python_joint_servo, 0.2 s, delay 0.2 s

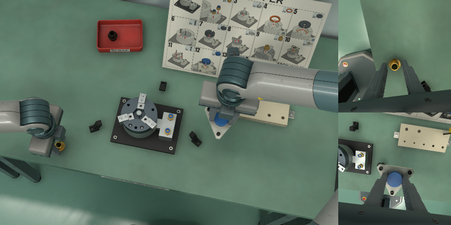R joints 120 32 -117 120 -72 69 83, 501 -136 202, 0 0 -100, -8 -100 0, 37. L joints 93 62 -113 135 76 -74 -20, 419 302 35, 0 0 -100, 100 -8 0, 36. Torso joints 680. Base. Camera 119 -40 1328, 32 3 -95, 13 -99 1
right.servo_j([2.097, 0.564, -2.048, 2.101, -1.263, 1.208, 1.450])
right.gripper.move(0.037)
left.servo_j([1.623, 1.079, -1.981, 2.351, 1.325, -1.297, -0.348])
left.gripper.move(0.036)
torso.move(0.680)
base.move(0.000, 0.000, 0.000)

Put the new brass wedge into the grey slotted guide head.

right.servo_j([2.098, 0.564, -2.048, 2.101, -1.262, 1.208, 1.449])
right.gripper.move(0.000)
left.servo_j([1.616, 1.079, -1.983, 2.347, 1.318, -1.292, -0.349])
left.gripper.move(0.000)
